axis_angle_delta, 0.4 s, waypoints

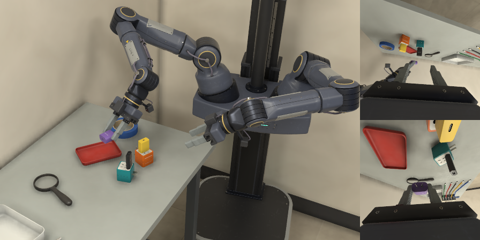R 507 -433 941, 56 -39 -73, 57 82 -1, 39. L 548 -141 1012, 2 -82 -58, 100 3 -1, 55. Camera 1901 139 1983, -81 -19 -55, -25 97 3

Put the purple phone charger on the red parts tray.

right position: -4.8 -5.8 -5.6; rotation: -0.14 -0.17 -0.98 13.6; gripper: 2.9
left position: 0.0 0.0 0.0
